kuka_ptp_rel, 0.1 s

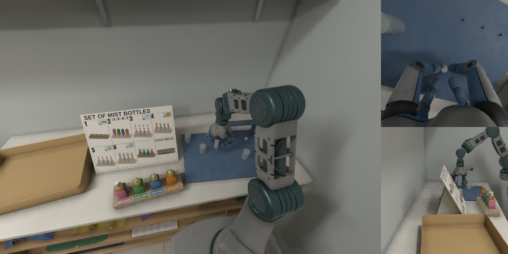R joints 51 -57 22 110 0 49 -54, 530 -97 59, 0 0 -100, 51 86 0, 32, tips 0 -25 157, 25 0 157, 0 26 158, -26 0 157. Torso joints 541. Base. Camera 20 148 717, 71 -13 -70, -18 -98 0

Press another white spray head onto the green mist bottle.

PTP_REL {A1 -0.09, A2 -0.01, A3 1.07, A4 0.46, A5 0.00, A6 -1.53, A7 0.11}
GRIP(31.8)
